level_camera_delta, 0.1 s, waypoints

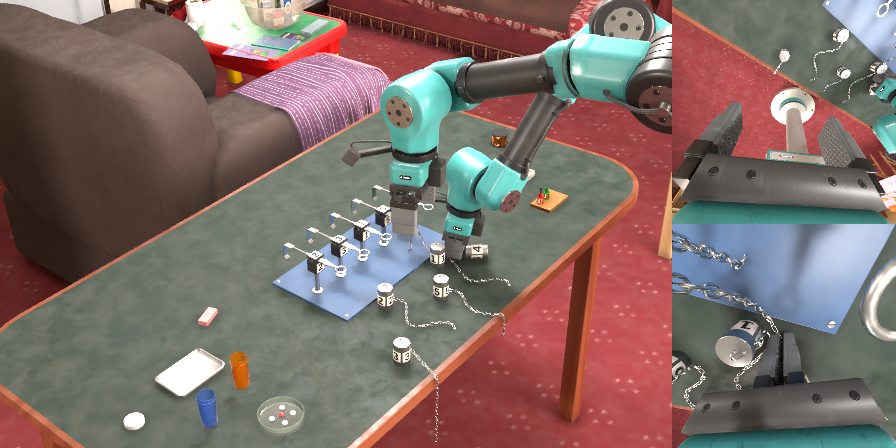R 194 1124 1635, -16 99 4, 26 0 97, 5. L 90 817 1307, 0 100 0, 35 0 94, 94. Camera 1140, -2 54 84, 100 4 0

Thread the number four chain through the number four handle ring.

R500499500500500500499 L500500500
